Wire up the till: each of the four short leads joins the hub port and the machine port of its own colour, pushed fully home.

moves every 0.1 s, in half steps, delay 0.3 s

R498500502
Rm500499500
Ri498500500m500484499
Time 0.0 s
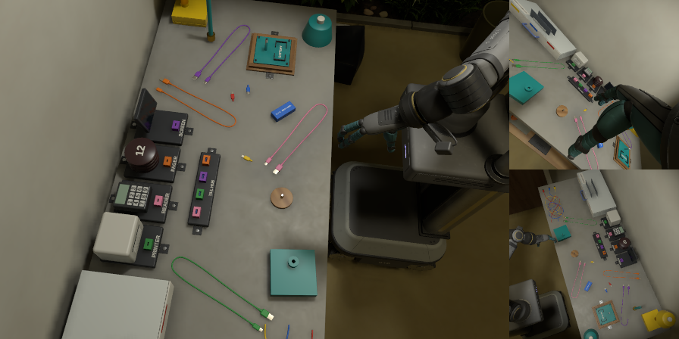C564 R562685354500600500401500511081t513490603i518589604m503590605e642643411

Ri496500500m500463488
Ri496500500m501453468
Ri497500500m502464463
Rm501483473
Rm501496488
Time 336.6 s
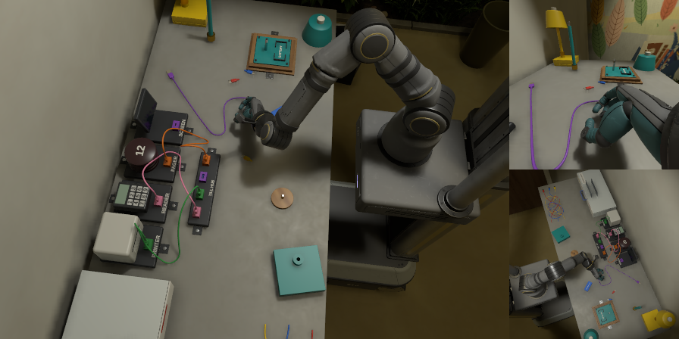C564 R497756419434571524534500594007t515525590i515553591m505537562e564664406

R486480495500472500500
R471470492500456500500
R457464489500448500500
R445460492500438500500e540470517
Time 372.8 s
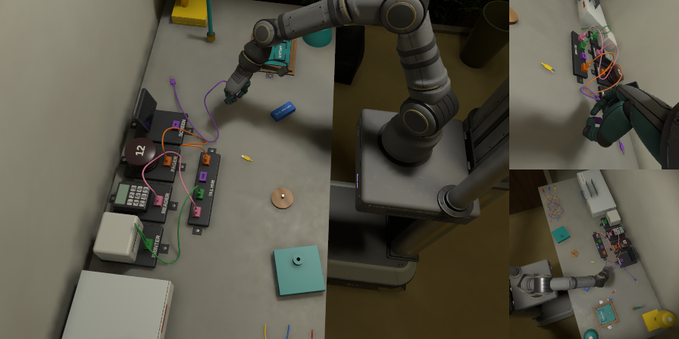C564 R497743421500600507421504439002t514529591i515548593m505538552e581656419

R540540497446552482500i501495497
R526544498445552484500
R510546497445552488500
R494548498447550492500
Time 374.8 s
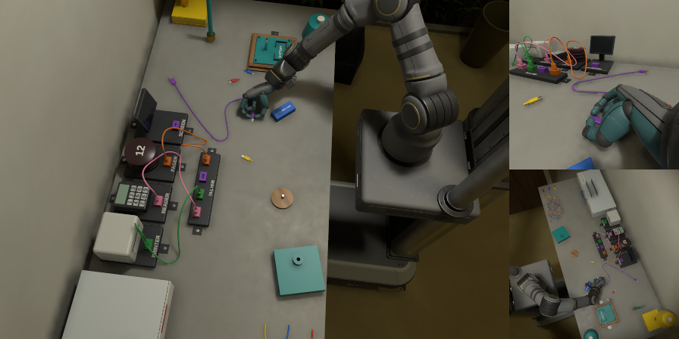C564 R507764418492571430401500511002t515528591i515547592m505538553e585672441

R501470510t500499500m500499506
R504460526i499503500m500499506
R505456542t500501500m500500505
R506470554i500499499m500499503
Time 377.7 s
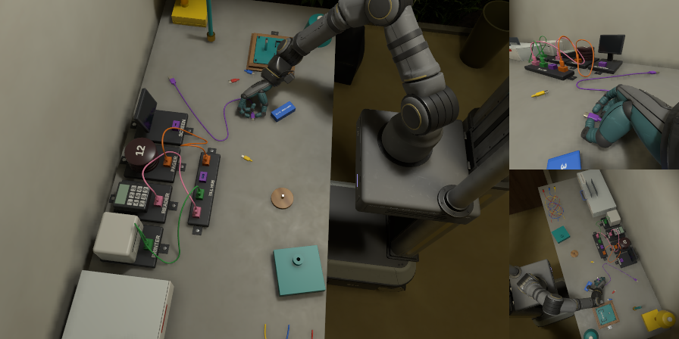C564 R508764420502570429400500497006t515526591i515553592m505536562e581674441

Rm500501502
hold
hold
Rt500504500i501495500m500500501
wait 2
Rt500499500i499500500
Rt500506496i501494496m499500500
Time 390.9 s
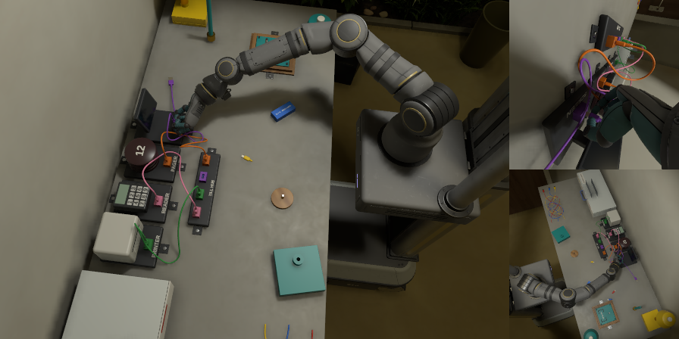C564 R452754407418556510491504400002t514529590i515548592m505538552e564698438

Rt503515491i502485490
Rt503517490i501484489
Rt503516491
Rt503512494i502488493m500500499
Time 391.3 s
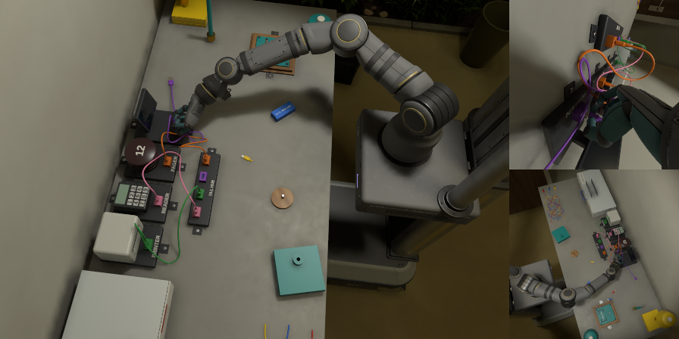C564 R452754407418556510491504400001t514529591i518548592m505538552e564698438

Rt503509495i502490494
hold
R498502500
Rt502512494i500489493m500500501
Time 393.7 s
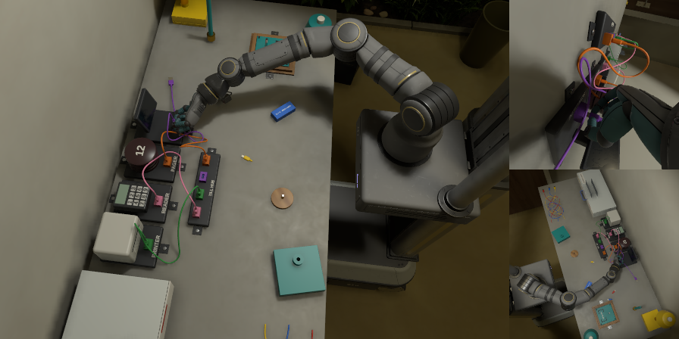C564 R452754408415553504490491401001t513530590i516548592m505538553e566705441

hold
hold
hold
hold
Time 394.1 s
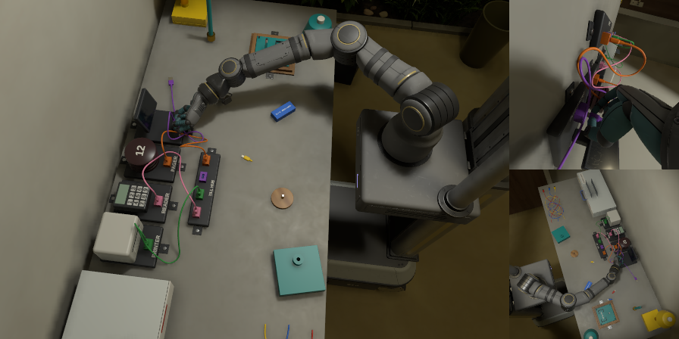C564 R452754408414552502490486401001t513530590i516548592m505538553e567708442

R500502500498504502500
R502502500498508502500
R502502500496510504500
R502502500496512504500
R502502500498508504500
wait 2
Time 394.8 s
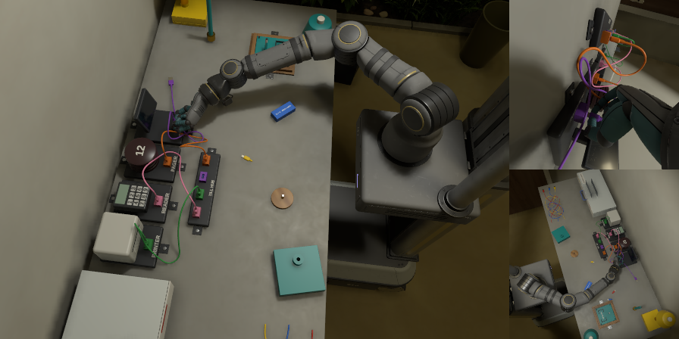C564 R452754408414551503488486402001t513530590i515548592m505538553e568709443

hold
hold
hold
hold
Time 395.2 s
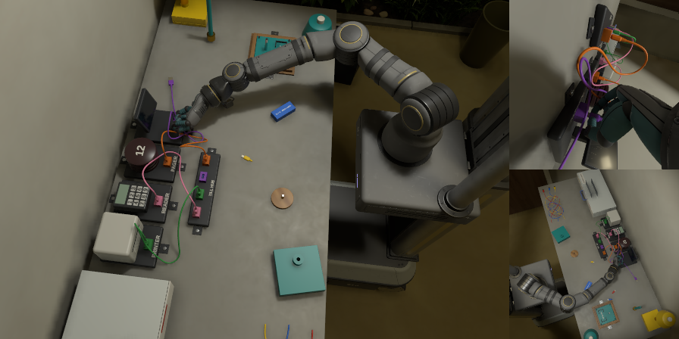C564 R452754408413549506484484403001t513530590i515548592m505538553e569710444

R500502500500498500500
R500504500500496500500
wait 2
R500504500500500500500
R500504502500504500500
hold
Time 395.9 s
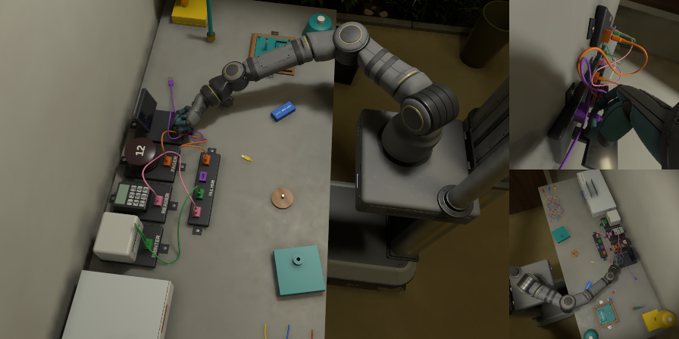C564 R452754408413549505485484402001t513530590i515548592m505538553e569710444

hold
R502502502500504500500
R502502500500506500500
R502502500500506500500
hold
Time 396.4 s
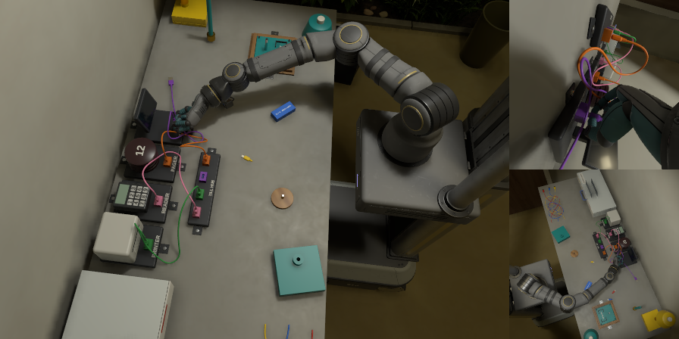C564 R452754408413549506484484403001t513530590i515548592m505538553e569711444

R500504500500498500500
R500504500500496500500
R500502500500494500500
hold
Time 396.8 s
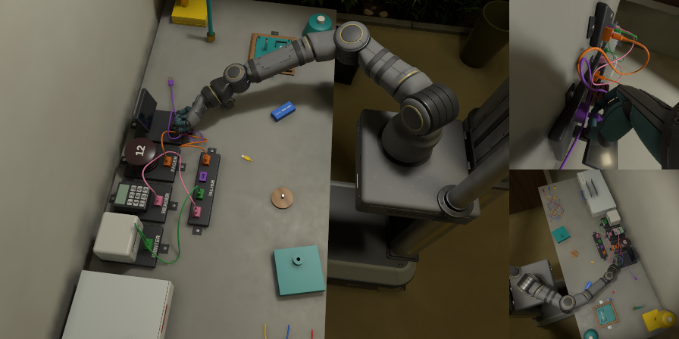C564 R452754408413549509481484403001t513530590i515548592m505538553e570710444

hold
hold
hold
hold
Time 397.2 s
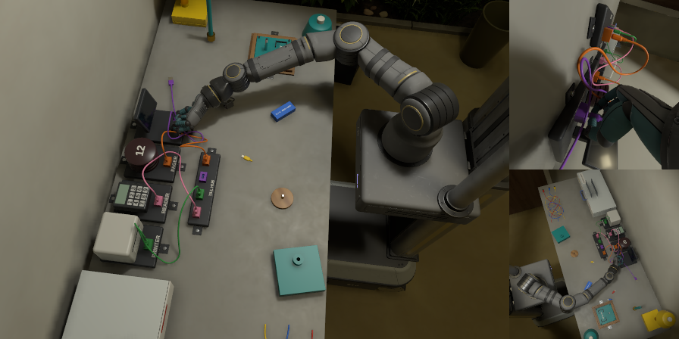C564 R452754408413549507484484403001t513530590i515548592m505538553e569711444

hold
R500506500t505522485i505479483
R500512500t505523484i505478482
R500516500
R500518500
R498520500
R496522500
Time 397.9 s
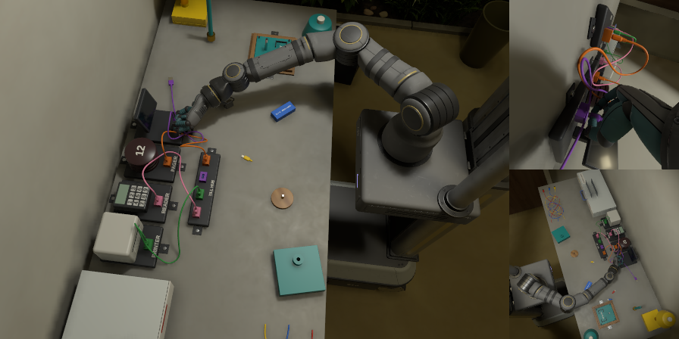C564 R452754408413549506484484403000t512530590i515548592m505538553e569711444

Re502520498
R496518500
hold
hold
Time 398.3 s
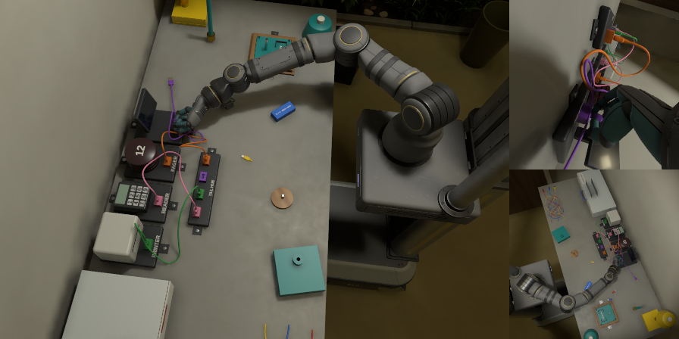C564 R452755408413549506484484403000t509531589i516548592m505538553e569712444

hold
hold
hold
R496512500
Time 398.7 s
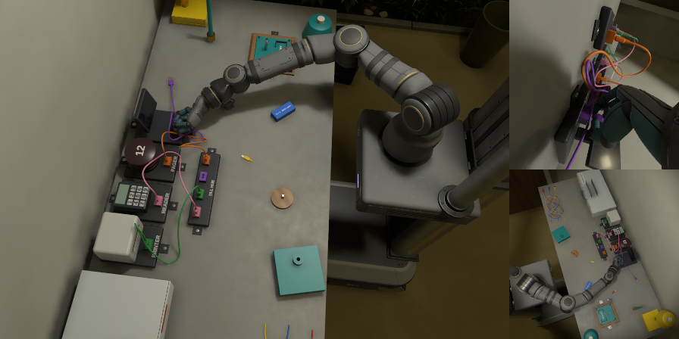C564 R452756408413549507484484403000t508531589i516548592m505538553e569713444

R498510500
R498508500
R498506500
R498504500
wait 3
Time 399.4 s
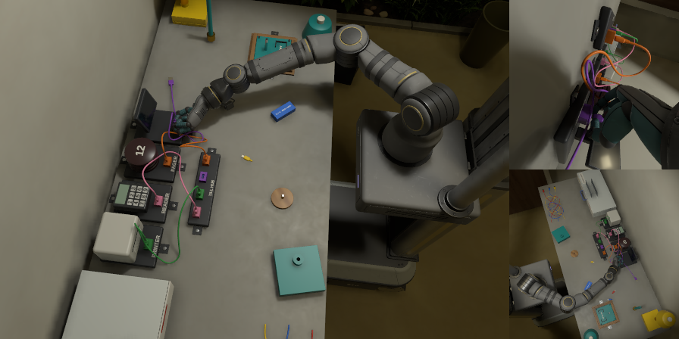C564 R452756408413549507484484403000t508531589i516548592m505538553e570713444

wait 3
Rt508520487i504480485m500499501
Rt507511494i502488492m500499504
R500504500t506500500i500500499m500498506
Rt505496501i499504500m500500505
R500502502t506496501i499505500m500500505
Ri499504500m500500504
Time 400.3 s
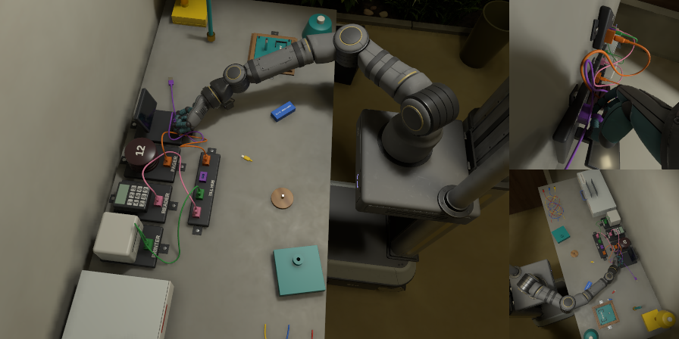C564 R452755408413549506484484403000t509531589i516548592m505537555e570713444

R500498502t505497501
R500500502i499500500
Rt504497502i500499500
hold
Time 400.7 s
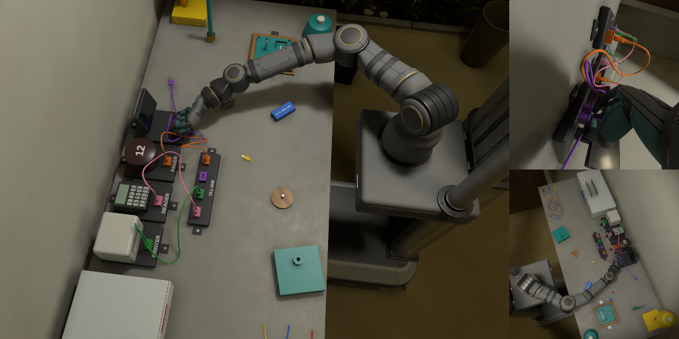C564 R452755408413549506484484403004t513528590i515553592m505537561e570712444

Ri500499500
hold
hold
hold
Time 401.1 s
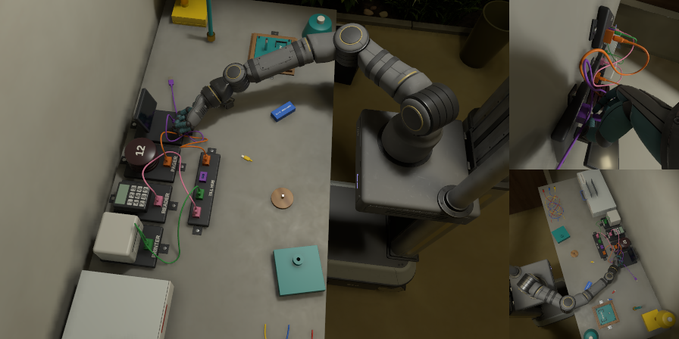C564 R452755408413549506484484403005t515527590i515552592m505537562e570712444

hold
R498496500t502497501
R498488498
R496482496502500498500
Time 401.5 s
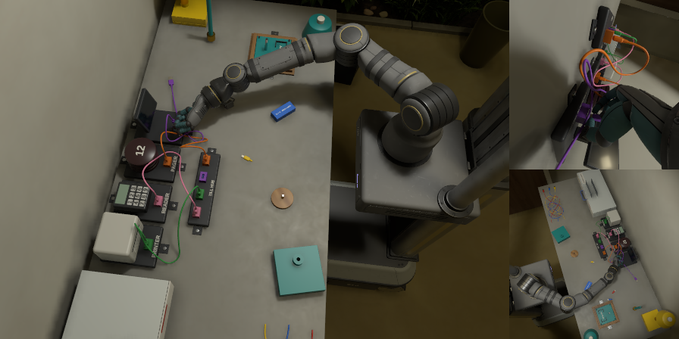C564 R452755408413549506484484403005t515527590i515552592m505537562e570712444

R496478496504500496500
R496478494509500491500t499501500
R496480494513502485500t498502499
R496484496518502478500
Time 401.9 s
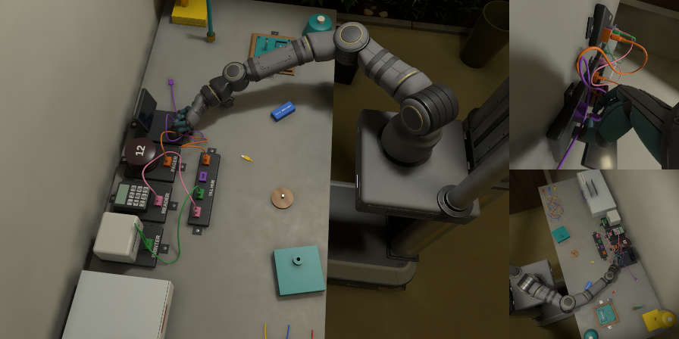C564 R452753408413550507484485402007t517525591i515552592m505537562e570711444

R496488496522502474500
R496492500524502472500t499501500
R498494500524504472500
R498496500526504472500
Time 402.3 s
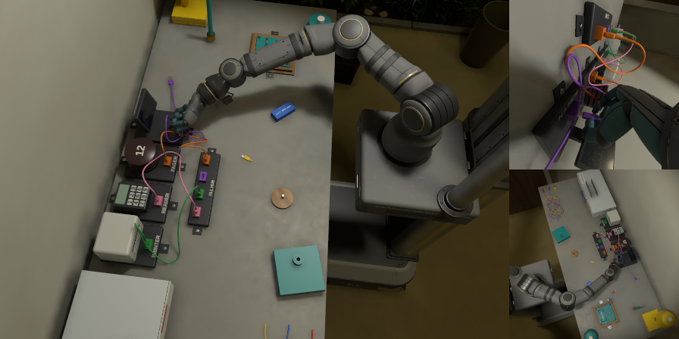C564 R451751407418556511483493402006t515526591i515552592m505537562e567702442

R498496500524504474500
R498496502518502480500
R500496502
hold
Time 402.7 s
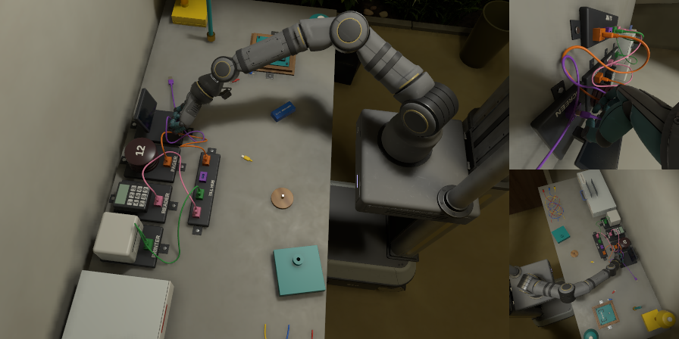C564 R451751407426565518482506402005t515527591i515552592m505537562e562690433

hold
hold
hold
hold
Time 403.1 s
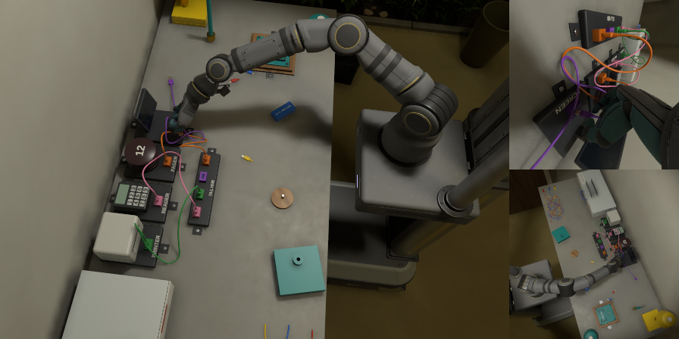C564 R451751408432569524482516403005t514527591i515552592m505537562e559685427

hold
hold
R498502500512502495500
R496504498521504490500
R496504496531506485500
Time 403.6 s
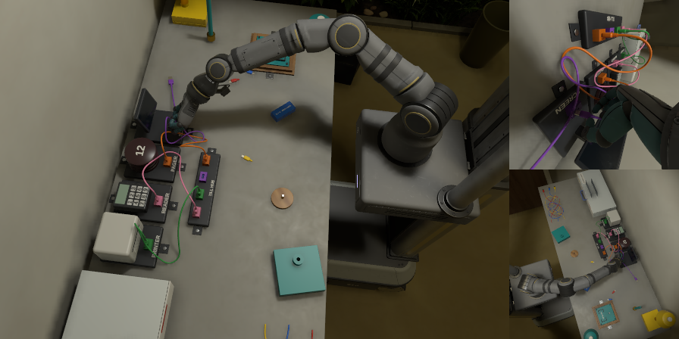C564 R451751407432569524482516403005t514527591i515552592m505537562e559685427

R494502498533506485500
R496498500525506488500
hold
hold
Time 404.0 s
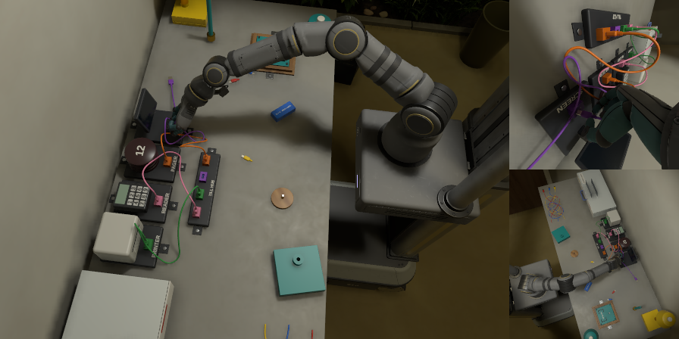C564 R451752407436569533481527406005t514527591i515552592m505537562e557683422

hold
hold
R500500500
hold
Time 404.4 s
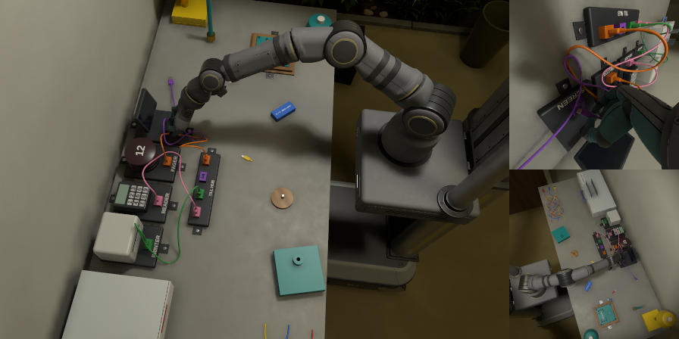C564 R451751408439569540480536409005t514527591i515552592m505537562e555681415

hold
R498502498501496508500
R498502498503494514500
hold
R498500500501496508500
R500500500500498504500
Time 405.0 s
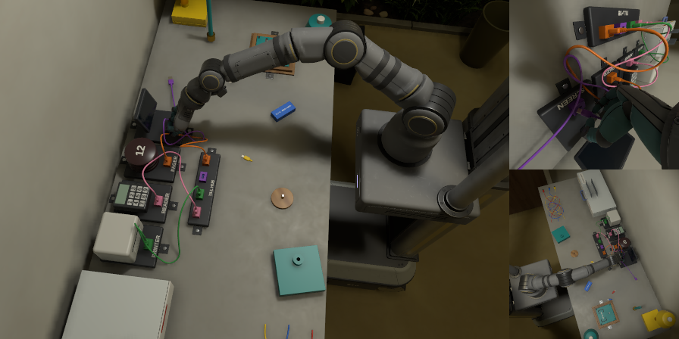C564 R450751408439568540480536409005t514527591i515552592m505537562e555681415

hold
hold
hold
hold
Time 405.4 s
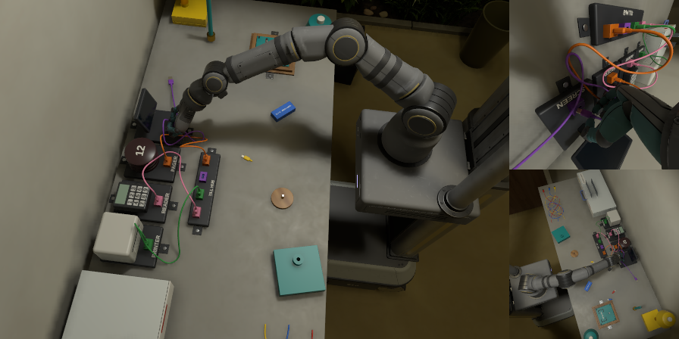C564 R450752407434564539481536409005t514527591i515552592m505537562e556681417

R498500500504498498500
R498500500510498497500
R496500500510498497500
R498498500
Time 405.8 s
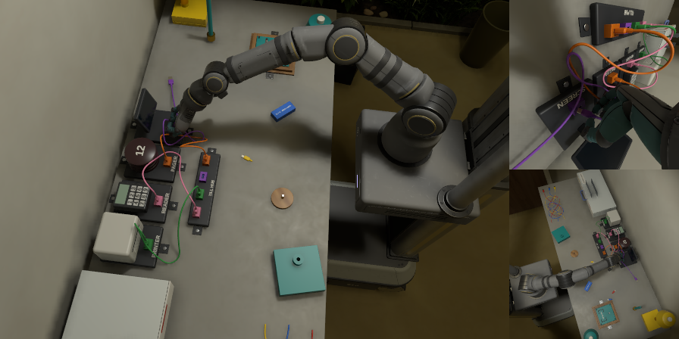C564 R450752407434564539481536409005t514527591i515552592m505537562e556680417

hold
hold
hold
Rt500502500i500497500
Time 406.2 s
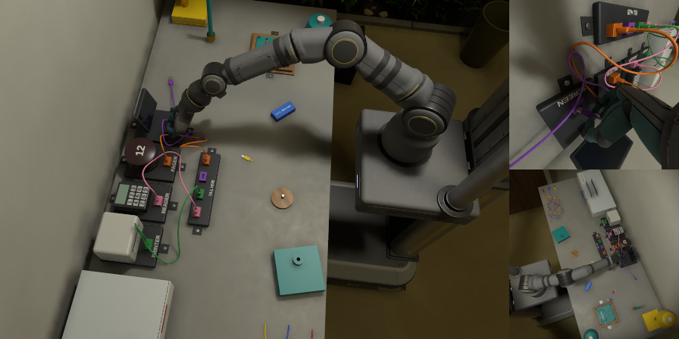C564 R450752407434563541482540410005t514527591i515552592m505537562e555680415

Rt500504500i501495500
Rt500504500i501495500
Rt500504500i501495500
Rt501504497i501494497m500500499
Rt502511494i502488493m500500497
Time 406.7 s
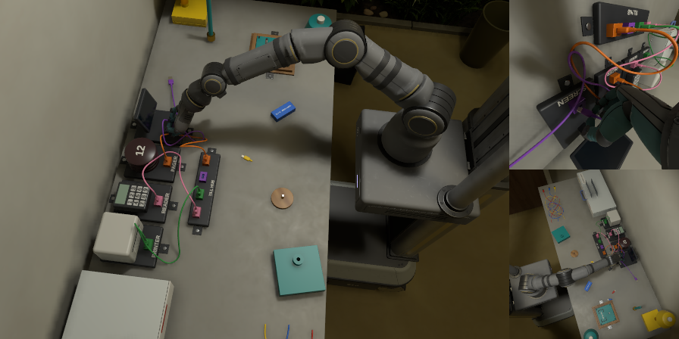C564 R450752408434563541482540410002t514529591i515549592m505537562e555680415

Rt502516490i503484489
Rt503516490i503485489m500500497
Rt503516491i503486491m500500497
hold
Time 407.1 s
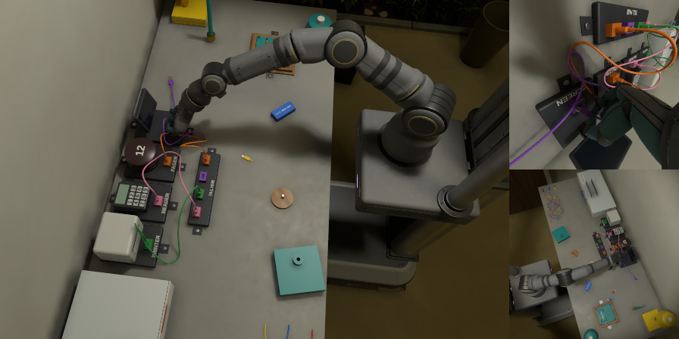C564 R449751407434563541482540410000t514532589i516544590m505537560e555680415

Rm500500497
hold
hold
Rt503516490m500500498
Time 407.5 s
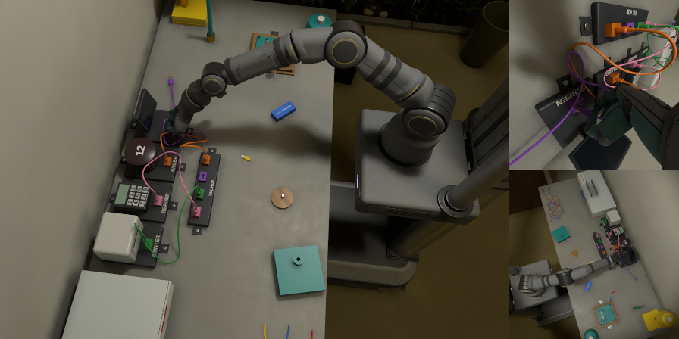C564 R449751407434563541482540410000t514533589i516544590m506537557e555680415

hold
hold
Ri503485490m500501498
hold
hold
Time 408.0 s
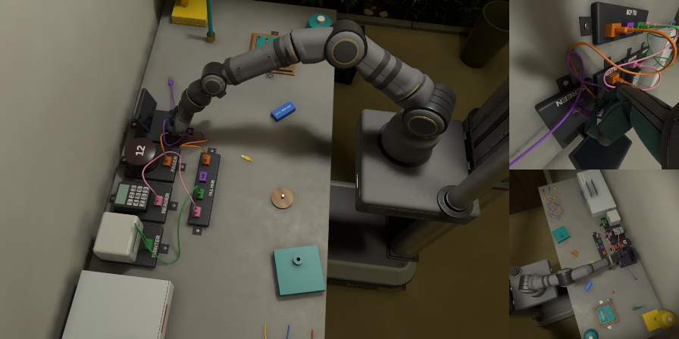C564 R449751407434563541482540410000t514533589i516544590m506537554e555680415

R500500504488496499500
R500498504476492500500
R502496504470488506500
R504496504473486514500
R506496501475484518500
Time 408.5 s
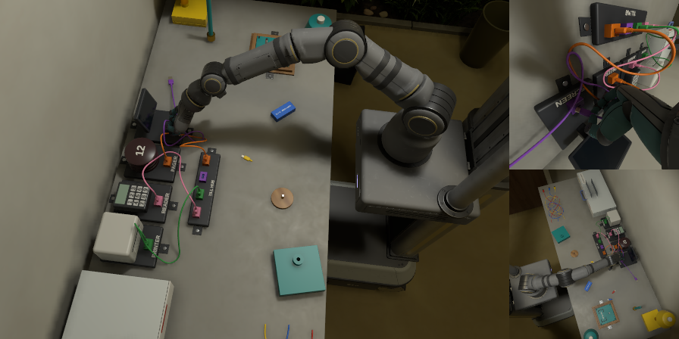C564 R450751407434564539483538409000t514534589i516544591m506538552e555680415

R506496501480484520500
R504496502485488515500
Rt504514492i503486491
Rt503511495i502490494
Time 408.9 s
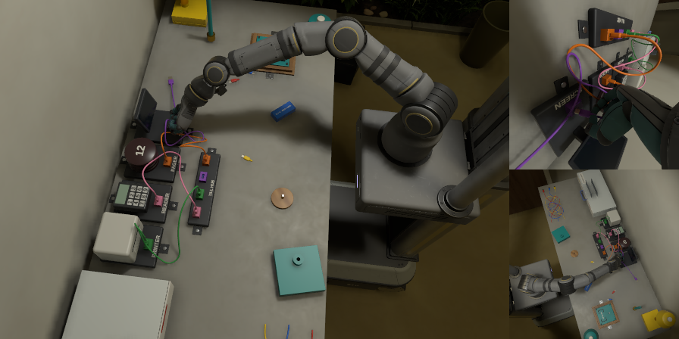C564 R450751407428565525488524404000t513534589i516544591m506538552e558685424

Rt502507497i501493496
hold
hold
hold
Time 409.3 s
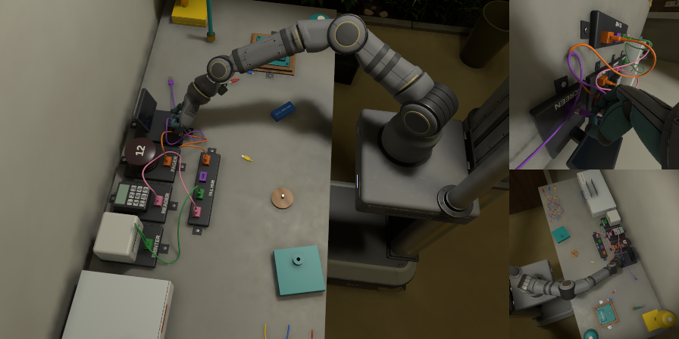C564 R450751407424562519491518402000t513533590i516544591m506538552e560689430

Rt502510495i499491494
Rt503511494i500489493
Rt503513492i500488491
Rt502509495i500491494
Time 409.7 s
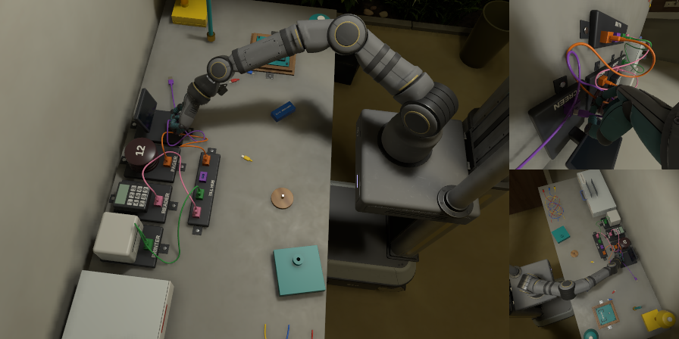C564 R450750406424562519491518402000t514533590i519544592m506538552e560689430

Rt502508496i501492495
hold
hold
Rt502509495i499491494
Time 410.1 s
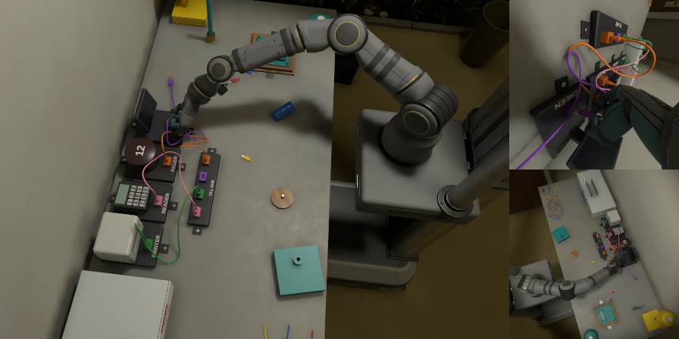C564 R450751407424562519491518402000t513533590i517544591m506538552e560689430

Rt503512493i500489492
R500502504i500489493
R500502504498500498500t502508496i500492495
R500502506494502497500
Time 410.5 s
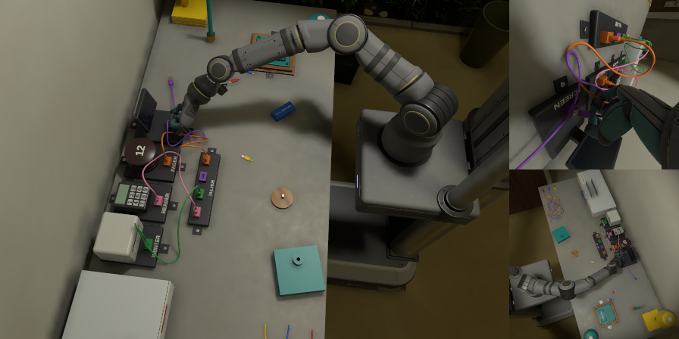C564 R450751406424562519491518402000t513533590i518544591m506538552e560689430

R503502508492502495500t503508496i501491495
R503502512489502493500t503510495i500490494
R503504514489502493500t503512493i500488492
R503504514487502493500t504514492i502487491
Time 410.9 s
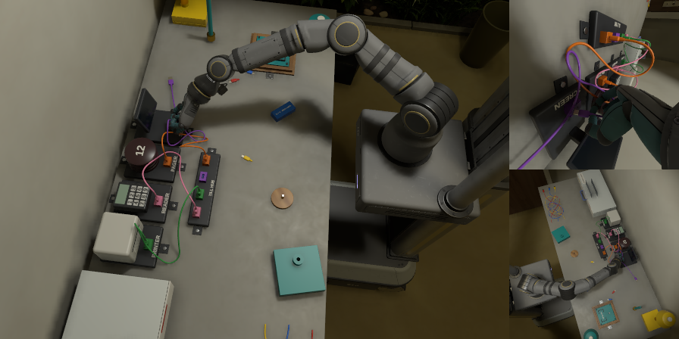C564 R450751406424563518491517402000t513533590i518544592m506538552e560689430

R503504512487502493500t504515491i503485489
R503506514487502493500t504516490i503484488
R503506514487502491500i504484488
R503508514487502491500
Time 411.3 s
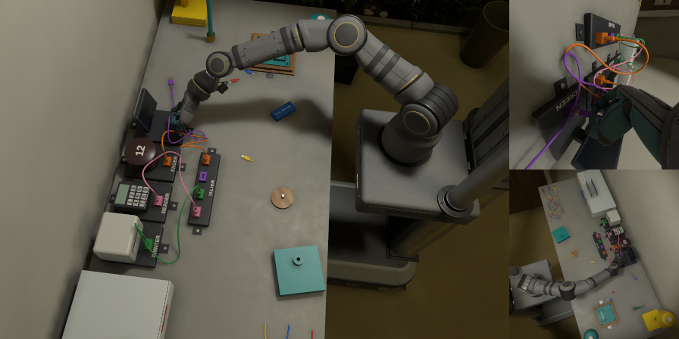C564 R451750408427566515490511401000t513534589i516544591m506538552e560690431

R503508514489502493500
hold
R503510510
hold
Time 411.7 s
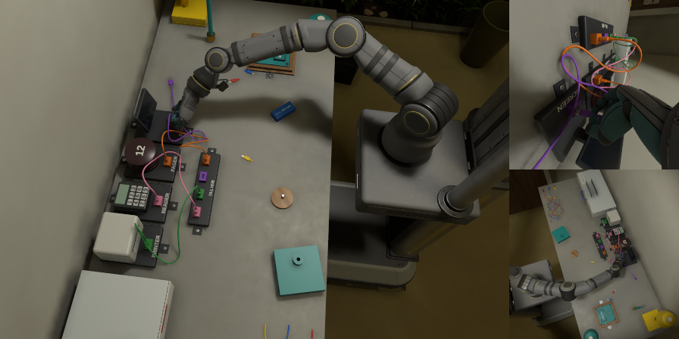C564 R451750409429570511490505401000t513534589i516544591m506538552e560692431

hold
hold
hold
hold
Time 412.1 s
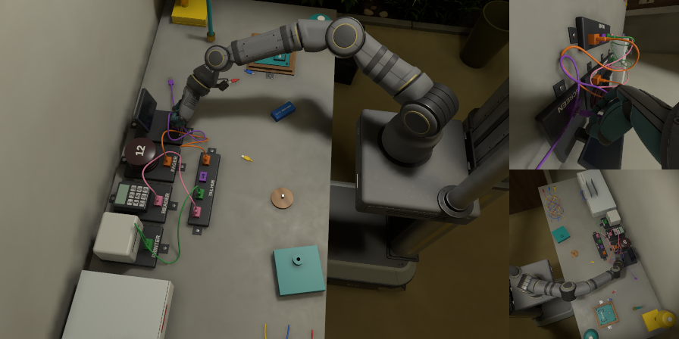C564 R451750409430571509489502401000t513534589i516545591m506538552e560693432

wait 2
R500506504
R500500500500500500500
R500498500
R500494500
R500494498498502498500
R500492494496502496500t504512493i503487491
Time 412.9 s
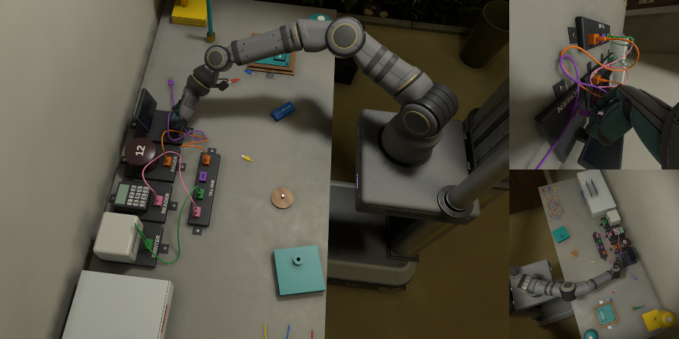C564 R451750409430571509489502401000t513534589i516544591m506538552e560693432

R497496492t503508497i502491495
R497500492496500496500t503507497i502492496
hold
R500500496498500498500
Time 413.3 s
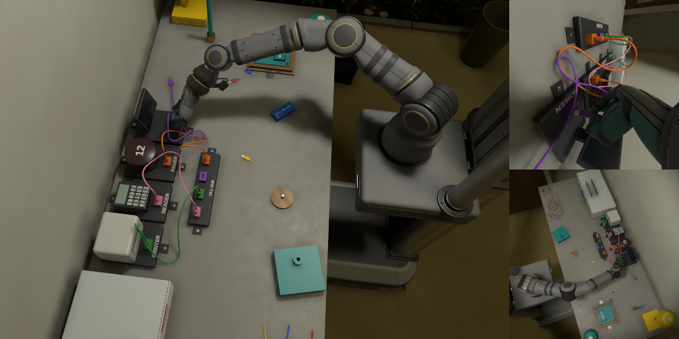C564 R451750409431572509488501401000t513534589i516544591m506538552e560692431

hold
hold
hold
hold
hold
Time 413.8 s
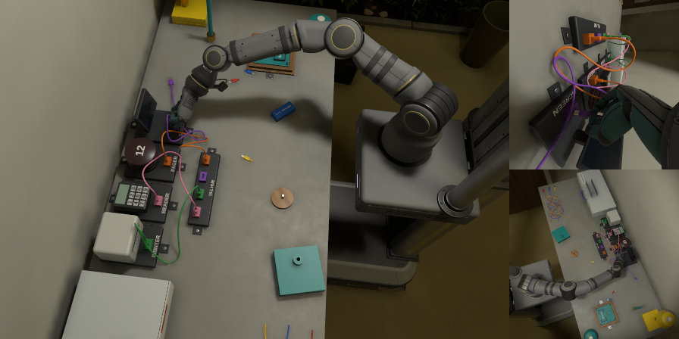C564 R451750407432573508488500401000t513534590i516544592m506538552e559693431

hold
hold
hold
hold
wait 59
